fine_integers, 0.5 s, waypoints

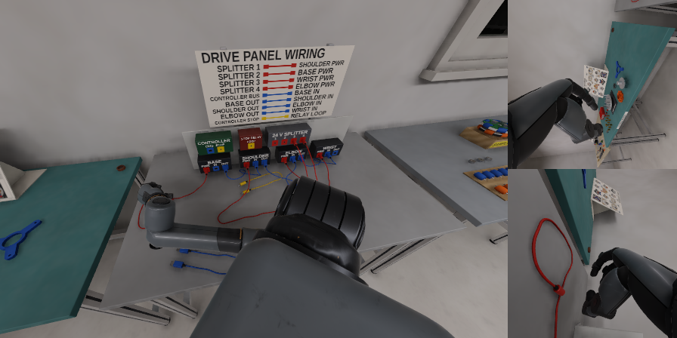R 598 -262 74, 35 -69 -63, 93 30 20, 15, tips 18 24 107, 26 69 109, 6 44 75, -13 41 67. L 517 391 286, 66 41 -64, -64 74 -19, 15, tips 17 -24 123, 25 -69 125, 6 -44 75, -13 -40 66. Base. Head -62 44. Camera 89 -72 597, 34 -63 -70, -88 -47 0
59815,-26166,7355,14360,17895,-4438,1537,1750,2440,10733,2595,6861,10866,560,4392,7467,-1314,4055,6653,51699,39134,28578,-8788,20878,1663,1512,1706,-2449,12322,2547,-6855,12491,560,-4367,7487,-1313,-4036,6620,0,0,0,-10762,7687

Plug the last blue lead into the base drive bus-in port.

59737,-26214,7900,14366,17893,-4457,2966,1650,1181,11893,2696,8430,12195,560,4401,7443,-1325,4055,6637,51700,39119,28587,-8787,20878,1663,1546,1712,-2433,12322,2513,-6864,12492,560,-4329,7434,-1324,-4072,6656,1,-1,0,-10758,7687
